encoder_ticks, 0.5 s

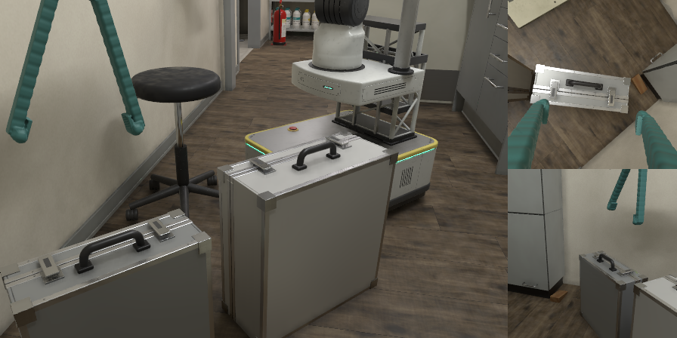R joints -17 45 77 5 49 -77, 1075 332 649, 15 11 -98, 99 2 16, 190. Torso joints 188. Camera 1255 1182 961, -51 -74 -44, -82 57 1
1857,2557,2919,2100,2601,1167,190,188

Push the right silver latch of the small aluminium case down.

done
